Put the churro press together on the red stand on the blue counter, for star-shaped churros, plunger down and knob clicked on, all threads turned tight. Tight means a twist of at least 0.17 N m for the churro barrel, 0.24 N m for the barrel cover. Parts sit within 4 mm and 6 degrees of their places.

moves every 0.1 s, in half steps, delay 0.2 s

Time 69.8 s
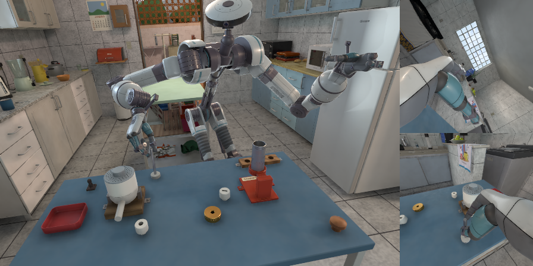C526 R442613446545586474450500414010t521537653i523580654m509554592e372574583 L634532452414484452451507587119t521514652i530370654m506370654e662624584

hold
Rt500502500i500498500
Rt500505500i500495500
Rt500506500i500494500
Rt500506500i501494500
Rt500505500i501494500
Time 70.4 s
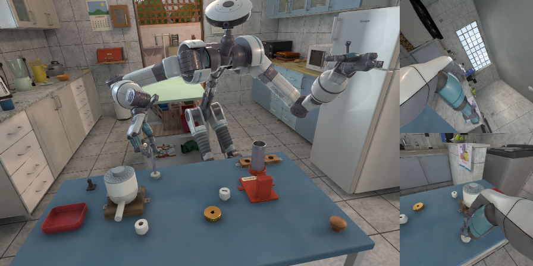C526 R443614446545586474450500413010t521537654i523580655m509554593e372573583 L634532452414484452451507587119t521514652i530370654m506370654e662624583

Rt500505500i501494500
Rt500505500i500498500
Rt500504498i500495498m500500499
Rt501509496i502491496m500500497
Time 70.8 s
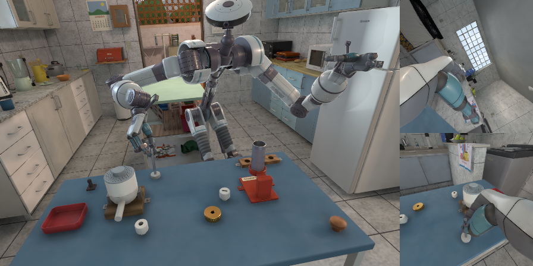C526 R443614446545586474450500413000t522543654i524573656m509554593e372573583 L634532452414484452451507587119t521514652i530370654m506370654e662624583

Rt501512495i502485495m500499496
Rt501513496i502487496m500500496
R497490497m500500496
R494476491m500500496
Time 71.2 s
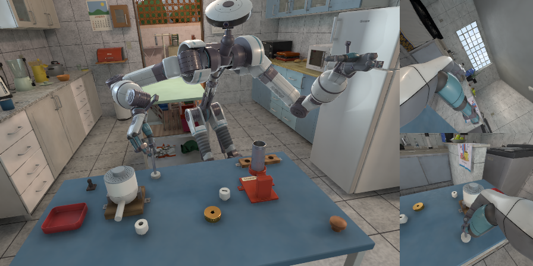C526 R443614446545586474450500413000t521545653i524571655m509554590e372573583 L634532452414484452451507587119t521514652i530370654m506370654e662624583

R491454480t502512496m500500496
R490428469500498500500e489478464
R499410463500496500500m500500496e486476452
R513400462500494500500e486474435
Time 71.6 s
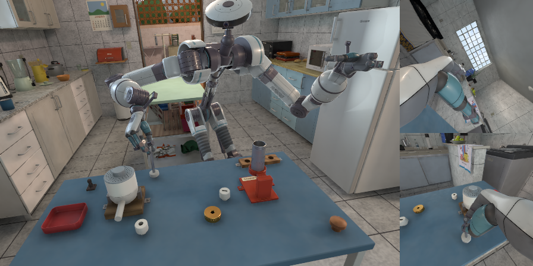C526 R442609444545586474450500413000t521545653i524571655m509554586e371571581 L634532452414484452451507587119t521514652i530370654m506370654e662624583

R532400463500492502500m500500496e486472419
R551404465500492502500e489472406
R568414465500494500500e493474397
R580424466500494500500m500502498e498474389
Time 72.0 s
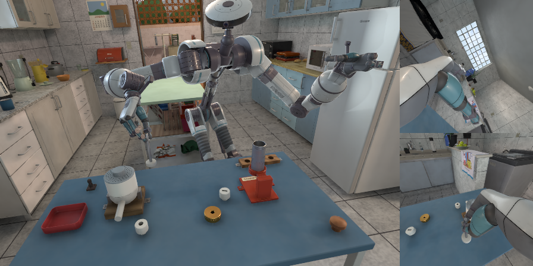C526 R443592438546586476453500412000t521545653i524571655m509554582e368566568 L633532452414484452451507587119t521514652i530370654m506370654e662624583

R589436468500494500500
R596442470500494500500
R603452475500494500500
R608456478498494500500e524464379
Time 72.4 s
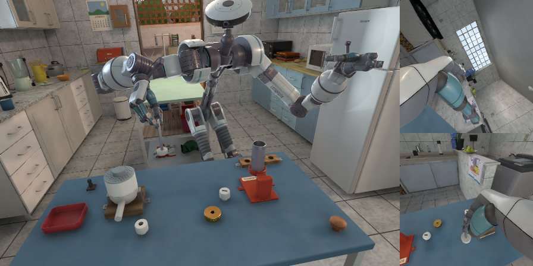C526 R458575431546586478457500410000t521545653i524571655m509555579e368559545 L634532452414484452451507587119t521514652i530370654m506370654e662623584

R609464483498494499500
R610468487500494498500
R612472493500494500500
R615476499500494500500
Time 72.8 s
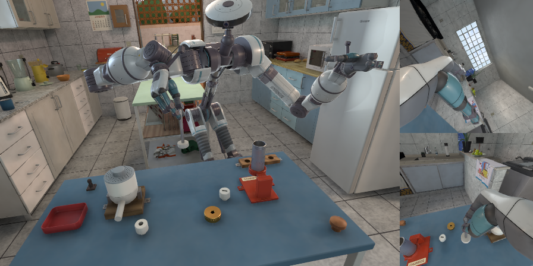C526 R482564425547586480461500408000t521545653i524571655m509556579e372551521 L634532452414484452451507587119t521514652i530370654m506370654e662624584

R616480504500492500500
R615484507500492500500
R615488507500494498500
R614492503500494498500e578454407
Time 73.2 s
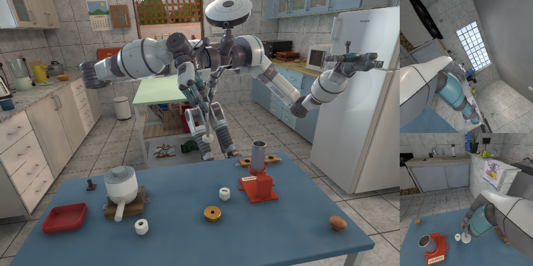C526 R506559425548586483466500406000t521545653i524571655m509556579e383541497 L634532452414484452451507587119t521514652i530370654m506370654e662624584

R614500495500492500500
R610502487500492500500
R599514484500494500500
R582516482
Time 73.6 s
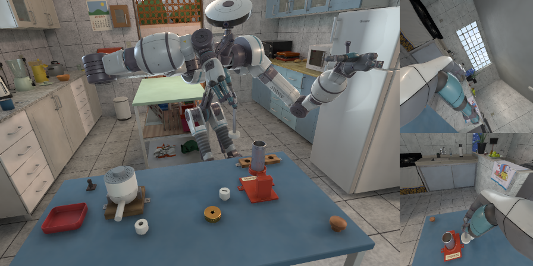C526 R530557425549586485470500405000t521545653i524571655m509556579e398531477 L633532452414484452451507587119t521514652i530370654m506370654e662624584

R556516486498496499500e549484465
R531510492e527488483
R512504499t503512497e511498493
hold
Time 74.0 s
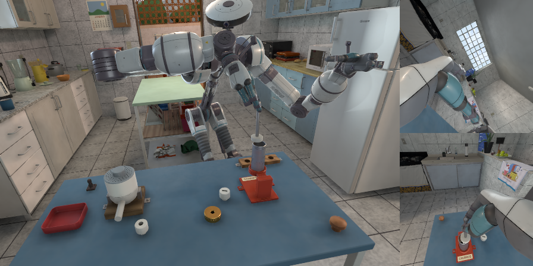C526 R548561422549586487474500404000t521545653i524571655m509556579e413527465 L634532451414484452451507587119t521514652i530370654m506370654e662624583

hold
hold
R500504498
R500508498
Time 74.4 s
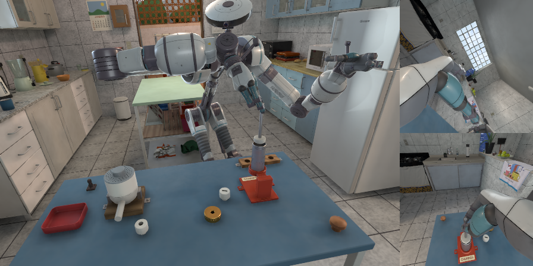C526 R549562422550586486474500403000t521545653i524571655m509556579e414527464 L633532452414484452451507587119t521514652i530370654m506370654e662624583

R498514499
R498516499
R500514500
R500510500
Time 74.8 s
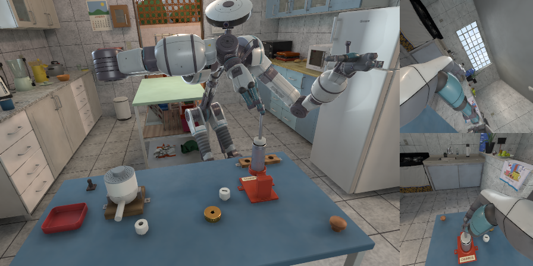C526 R549563422550586486474500403000t522545653i524571655m509556579e414528464 L634532452414484452451507587119t521514652i530370654m506370654e662624583

hold
hold
hold
R500508500
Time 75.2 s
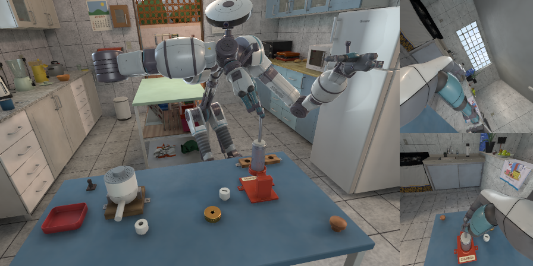C526 R549566421550585486474500403000t522545653i524571655m509556579e414529464 L634532452414484452451507587119t521514652i530370654m506370654e662624583

R500520500
R500540500
R500554500
R498564500e501516498
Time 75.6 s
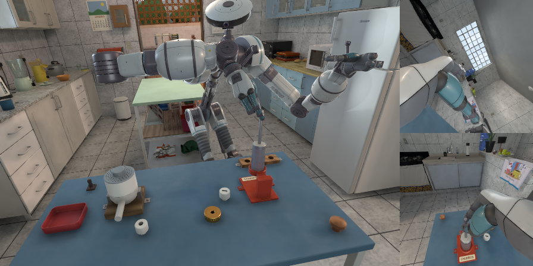C526 R549569421550585486474500403000t522545653i524571655m509556579e414530464 L634532452414484452451507587119t521514652i530370654m506370654e662624583

R498566500e502514500
R498558500
R498546500
R500526500
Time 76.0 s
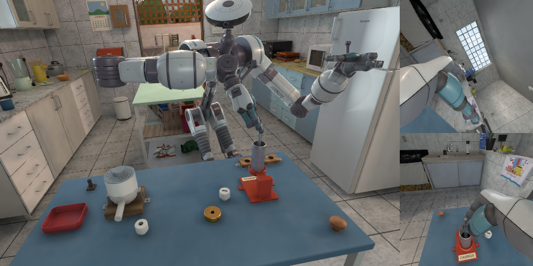C526 R549582421550586486474500403000t522545653i524571655m509556579e414533463 L634532452414484452451507587119t521514652i530370654m506370654e662623584

R500514500
R500506502
hold
hold
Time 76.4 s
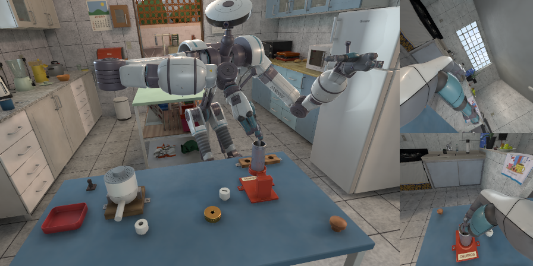C526 R549587421550585486474500403000t522545653i524571655m509556579e414536463 L634532452414484452451507587119t521514652i530370654m506370654e662624584

hold
R500502498502500501500t501506498i501494498
Rt499500500i500500501
R500500500t500499500i500501500
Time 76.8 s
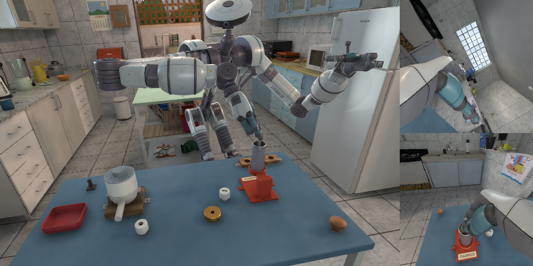C526 R549587421550585486474500403000t522545653i524571655m509556579e414536463 L634532452414484452451507587119t521514652i530370654m506370654e662624584

hold
R500500500t500499500i500501499
R502498500
R502496500t500495500i499505500m500500501
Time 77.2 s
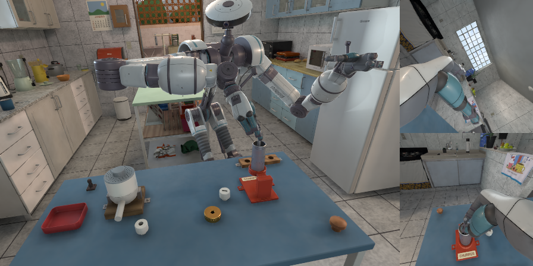C526 R549587422550586487474500403001t522543653i524573655m509556579e414535463 L634532452414484452451507587119t521514652i530370654m506370654e662624584

R500494500t500491500i499508500m500500502
R492488502i499509500m500498509
R486476503m500499506
R479462505m500499509
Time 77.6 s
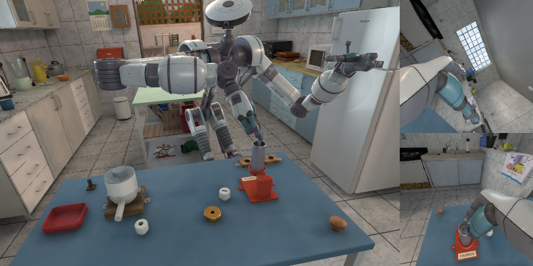C526 R549586422550586487474500403010t522537653i523579655m509556580e414535463 L634532452414484452451507587119t521514652i530370654m506370654e662624584

R473452509t500499500m499500506
R475458508m499500506
R483468504i500499500
R492484502m500500502
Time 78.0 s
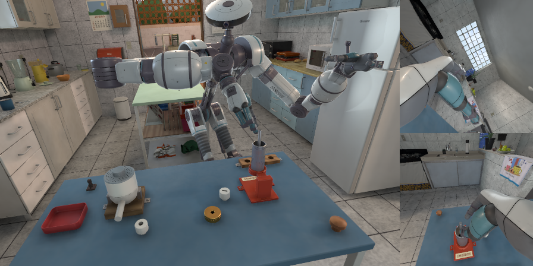C526 R545579423550586487474500403014t522534653i523583655m509554589e410534466 L634532452414484452451507587119t521514652i530370654m506370654e662624584

R498494499
hold
hold
Ri500501500
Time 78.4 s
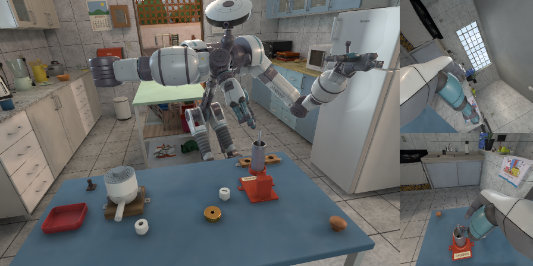C526 R543575423550586487474500403014t522533653i523583655m508554593e408534468 L634532452414484452451507587119t521514652i530370654m506370654e662624584

Rt499495501i500507501m500500505
Rt499481502i501521502m499507527
Rt499465501i504535501m498535553
Rt500460498i509537498m499563554
Rt501470496i509523497m500562534
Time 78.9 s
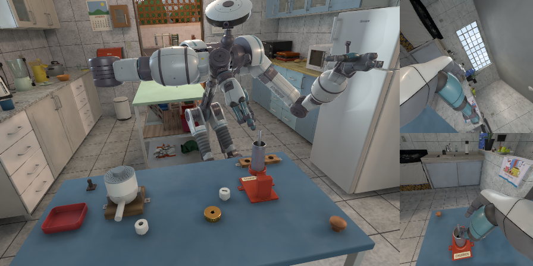C526 R543575423550586487474500403032t521523655i523596657m509556609e408534468 L634532452414484452451507587119t521514652i530370654m506370654e662624584

Ri507514497m503546510
Rm502522500
hold
Rt500499500m501504500
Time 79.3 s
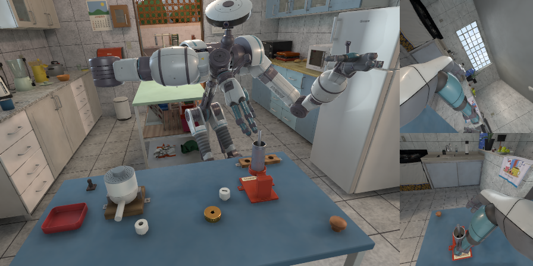C526 R543575423550586487474500403118t522488652i533628654m508624655e408534468 L634532452414484452451507587119t521514652i530370654m506370654e662624584

R497502497t500508502i500497501m501496501
R489506488500494502500t500512501i500494501m500492500e489498513
R478514477501486506500t500514501i500491501m500489500
R461528460501476512500t500512500i500490500m500489500
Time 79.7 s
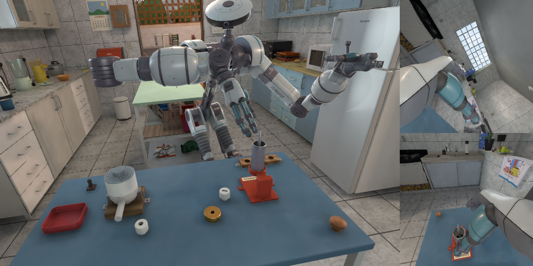C526 R542575423550586487475500403118t522490653i534629654m509628655e408534468 L634532452414484452451507587119t521514652i530370654m506370654e662624584

R448546449502468516500t499511500i500490500m500489500
R442556438500462518500t499511500i500490500m500489500
R441564434499458521500t500507500i500490500m500489500
R441572436499456521500t500505500i500490500m500495500
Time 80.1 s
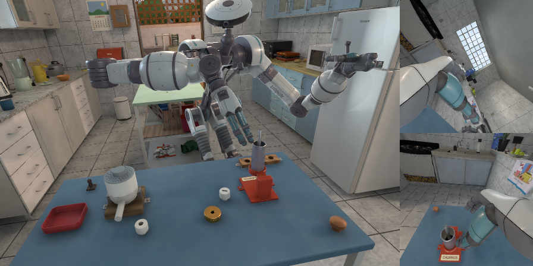C526 R534582414542590497493500400088t521506653i534616655m509614655e402536474 L634532452414484452451507587119t521514652i530370654m506370654e662623584

R444574438497456521500i500496500m500495500
R444578442495456520500i500496500
R447580443493458520500t500502500i500500499e500506498
R448582447490458519500t500499500i500501500e505504495
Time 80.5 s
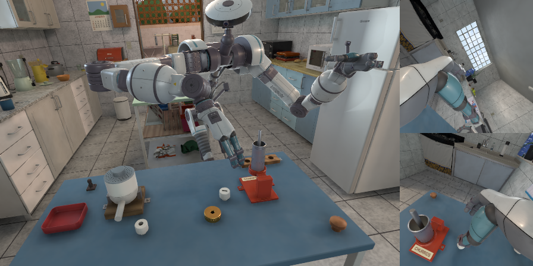C526 R521597402527596507525500403073t521512653i534606655m509606655e397539478 L634532452414484452451507587119t521514652i530370654m506370654e662623584

R453584450488458519500t500499500i500499500
R458588455488458519500t500499500
R464588463488460517500
R472578472489466513500
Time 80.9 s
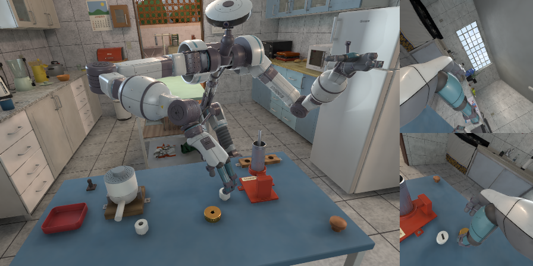C526 R511612392513599507549500413072t521512653i534606655m509604655e398541477 L634532452414484452451507587119t521514652i530370654m506370654e662624584

R479562482490474509500
R489542490493484506500
R497522497
R500508500
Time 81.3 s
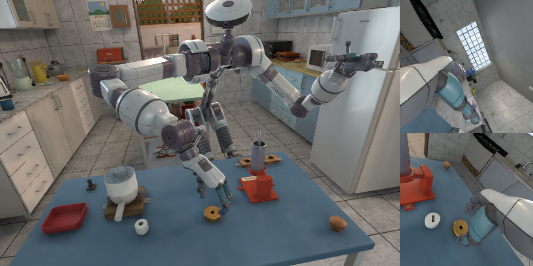C526 R505630385501600501570500429072t521512653i533604655m509604655e401544474 L634532451414484452451507587119t521514652i530370654m506370654e662624584

R500502500500500500500
hold
hold
R500506500t500502500i500498500m500497500
R500514500t500501500i500499500m500499500e505496495
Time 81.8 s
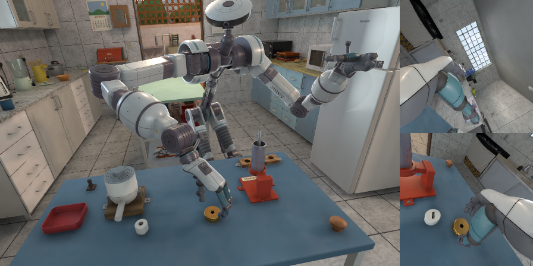C526 R504632385500600500572500430072t521512653i533604655m509604655e402544473 L634532452414484452451507587119t521514652i530370654m506370654e662624584

R500524500t500505500i500498500m500498500
R500530498t500501500m500499500
R498532500i501500500
R498528500t500504500i500497500m500497500
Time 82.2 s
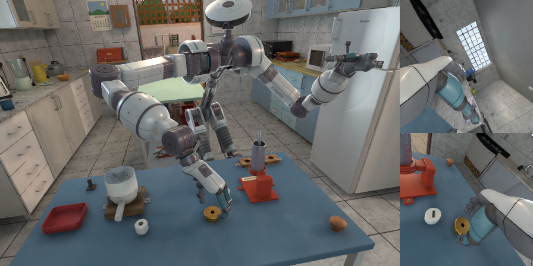C526 R504635385500600500572500430069t521513653i533603655m509602655e403544472 L634532452414484452451507587119t521514652i530370654m506370654e662624583

R500518500t500501500i500499500m500499500
R502510500t500502500m500499500
Rt500507499i500496499m500496499
Rt500501500i500499500m500499500
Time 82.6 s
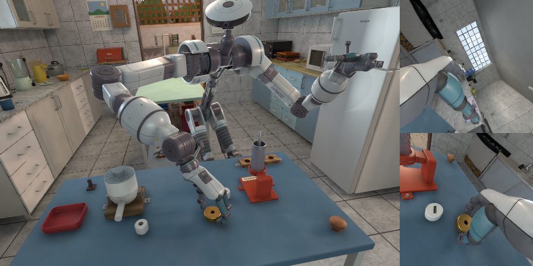C526 R504640385500600500572500430063t521517653i534601655m509600655e404545472 L634532452414484452451507587119t521514652i530370654m506370654e662624583

Rt500499500i500499500
hold
Rt500501500i500498500m500498500
Rt500505500i500495500m500495500
hold
Rt500504500i500495500m500495500
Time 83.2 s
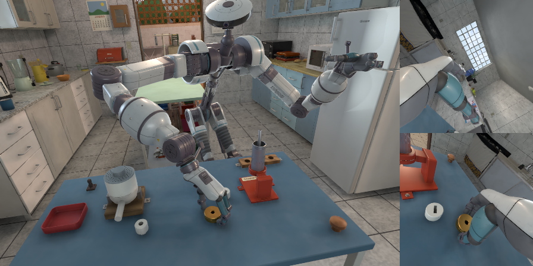C526 R504641385500600500572500430061t521517653i534599654m509599655e404546471 L634532452414484452451507587119t521514652i530370654m506370654e662624583

Rt500504500i500495500m500495500
Rt500499500i500495500m501500500
Rt500504500i500499500m500498500
Rt501515498i499495499m500494498
